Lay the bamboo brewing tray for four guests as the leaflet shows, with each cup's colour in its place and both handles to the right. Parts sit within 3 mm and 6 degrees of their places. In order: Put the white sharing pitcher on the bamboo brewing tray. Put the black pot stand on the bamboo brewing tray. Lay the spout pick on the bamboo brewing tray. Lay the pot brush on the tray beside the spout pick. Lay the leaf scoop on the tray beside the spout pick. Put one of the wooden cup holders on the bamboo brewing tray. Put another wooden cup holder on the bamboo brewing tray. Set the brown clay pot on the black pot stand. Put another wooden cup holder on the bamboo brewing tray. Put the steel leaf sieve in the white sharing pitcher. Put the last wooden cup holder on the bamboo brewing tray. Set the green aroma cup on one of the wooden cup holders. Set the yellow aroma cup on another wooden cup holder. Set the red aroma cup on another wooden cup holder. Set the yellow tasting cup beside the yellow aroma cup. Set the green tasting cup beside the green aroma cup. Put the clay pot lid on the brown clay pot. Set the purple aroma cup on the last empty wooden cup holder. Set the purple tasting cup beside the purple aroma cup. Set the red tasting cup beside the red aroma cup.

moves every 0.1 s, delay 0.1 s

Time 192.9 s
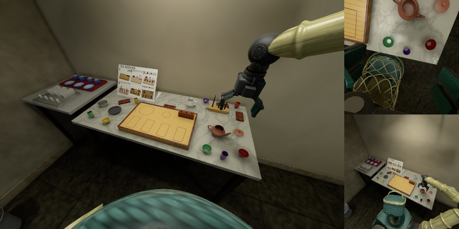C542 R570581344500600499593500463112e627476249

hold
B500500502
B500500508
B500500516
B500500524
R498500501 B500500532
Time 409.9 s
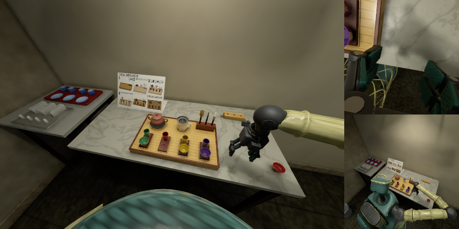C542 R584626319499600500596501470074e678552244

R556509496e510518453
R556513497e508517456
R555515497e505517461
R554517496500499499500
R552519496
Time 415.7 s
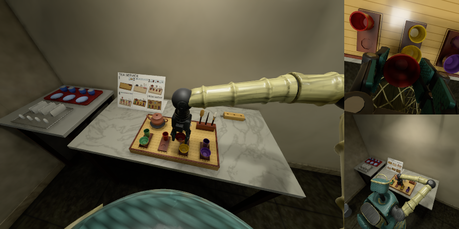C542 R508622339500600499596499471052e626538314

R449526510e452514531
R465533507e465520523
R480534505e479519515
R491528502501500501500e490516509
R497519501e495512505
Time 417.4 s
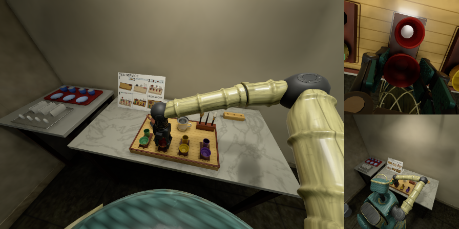C542 R488641343500600500596500471052e603549329

R499508500
R499506500
R500505500
R500505500
hold
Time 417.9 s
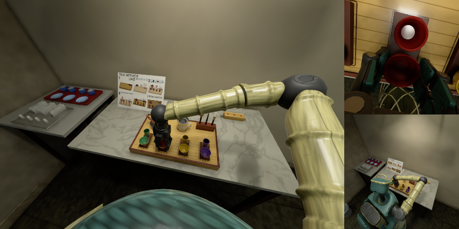C542 R488644343500600500596500471052e602550330

R500505500
Re501506501
hold
hold
R501501500
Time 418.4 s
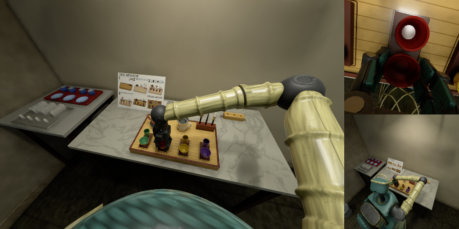C542 R488644343500600500596500471052e602551330

R501499500
R500496500
R500494499
R500496500500500500490
R499498500
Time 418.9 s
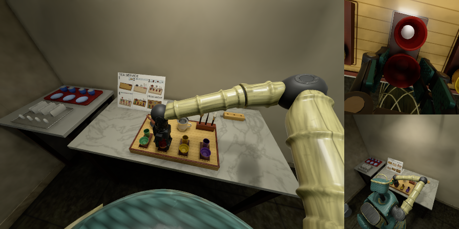C542 R488643343500600500596500471052e603549330

hold
hold
hold
R500500500
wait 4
R498503500
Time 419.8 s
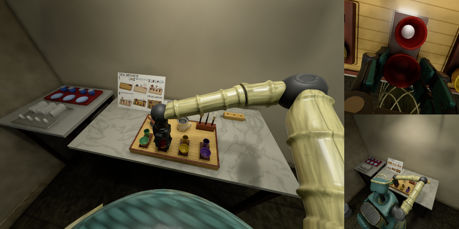C542 R488643343500600500596500471052e603549330

R497506500e498505502
R498507500e498507502
R500506499e500504501
R500503499e499503501
hold
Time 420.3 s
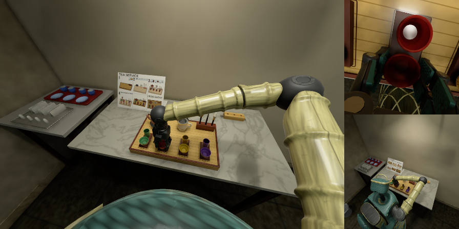C542 R487645343500600500596500471052e602551331

R500501500
R500501500
R499501500500500500515
hold
hold
R500500500
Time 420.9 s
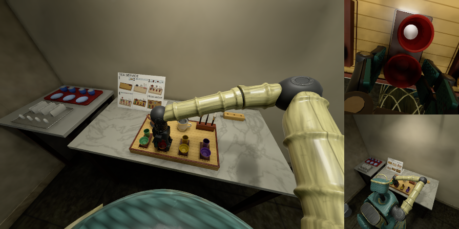C542 R487646343500600499596500471067e602552331

hold
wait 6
R499493500
R499485500
R501474501e503486495
R503465503499501500500e507484493
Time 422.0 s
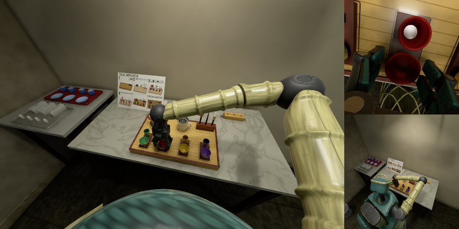C542 R487642343500600500596500471067e602549330

R506455507498503500500e510479490
R509447511497504501540e512479488
R512443513497504501540e514478486
R513442515496504501540e513478486
R514443516496504501525e511480487
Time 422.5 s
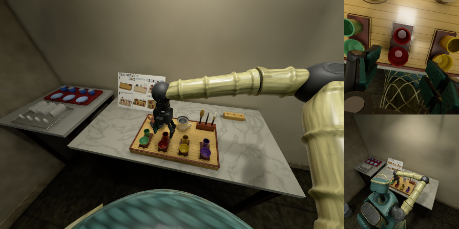C542 R491617348498600496594500466087e608538324

R514443517497505501500e510481487
R515444517497505501500e508482488
R515447517496504501500e506482489
R514454515497504501500e504485491
R511464513498503501500e502489493
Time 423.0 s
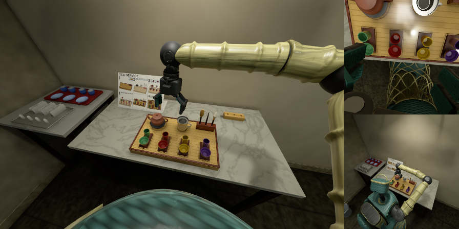C542 R499586357495599490591500459112e613528317

R508477510498502500500e501494496
R506490507498502500500
R503497504
hold
hold
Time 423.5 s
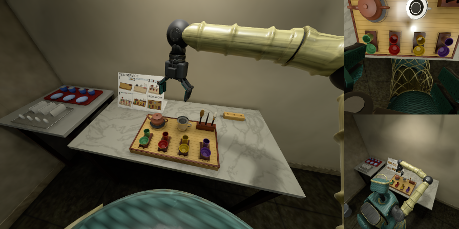C542 R503574362494599487589500455112e614524315

hold
R499500500
hold
hold
hold
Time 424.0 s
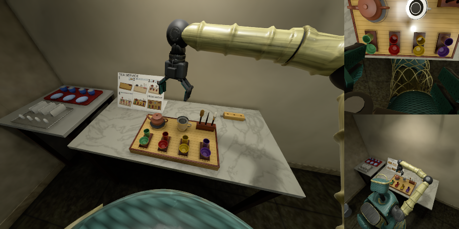C542 R503574362494599487589500455112e614524315

hold
hold
hold
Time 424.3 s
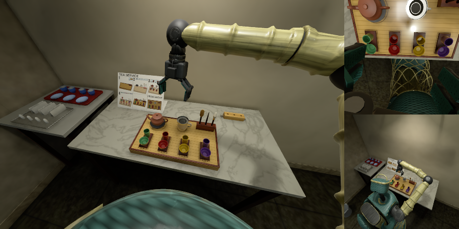C542 R503574362494599487589500455112e614524315

hold
hold
hold
hold
hold
R500500500
done
